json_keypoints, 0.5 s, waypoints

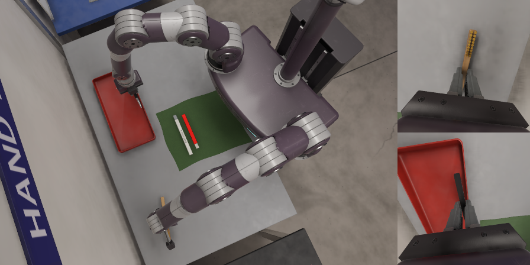R 360 -382 72, 1 0 -100, -98 22 -1, 12. L 576 101 28, 0 0 -100, 88 -47 0, 12. Base. Camera 449 173 1462, -13 -18 -98, -78 63 -1
{"right": {"points": [359.0, -381.9, 191.8, 375.7, -385.5, 71.9, 344.3, -378.5, 71.7]}, "left": {"points": [576.0, 101.0, 148.2, 589.7, 93.2, 28.1, 561.6, 108.4, 28.2]}, "base": [0.0, 0.0, 0.000]}

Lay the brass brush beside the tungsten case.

{"right": {"points": [358.3, -381.9, 192.3, 369.2, -384.2, 72.4, 349.7, -379.9, 72.2]}, "left": {"points": [576.0, 100.7, 190.8, 584.0, 95.7, 70.8, 566.2, 105.3, 70.9]}, "base": [0.2, 0.1, 0.000]}
